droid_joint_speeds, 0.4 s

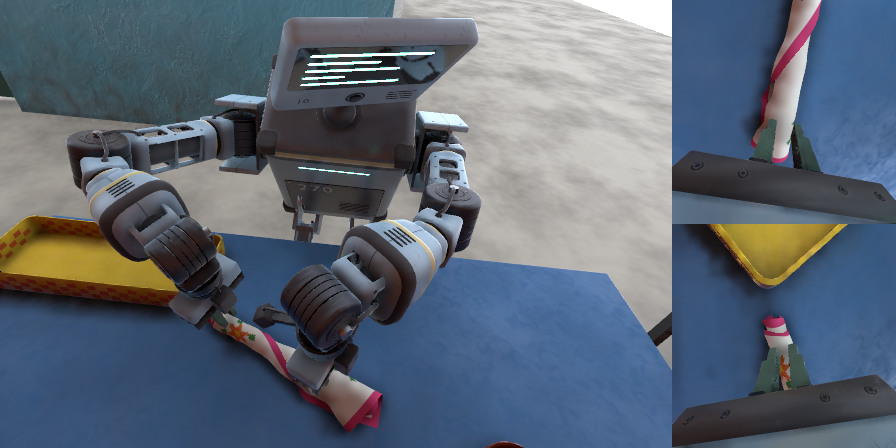R joints 138 35 -99 91 -67 90 -9, 523 -161 47, -18 10 -98, -89 42 21, 14. L joints 133 -2 -91 41 100 -106 -72, 617 36 75, -15 7 -99, -89 43 16, 22. Torso joints 309. Base. Camera 886 40 608, -76 -3 -65, -9 99 6

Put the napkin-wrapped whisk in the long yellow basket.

[0.07, -0.03, -0.06, 0.00, 0.05, -0.03, 0.00, 0.51, 0.02, 0.04, 0.00, 0.06, 0.02, -0.01, 0.02, 0.46, -0.004, 0.000, 0.000, 0.000]
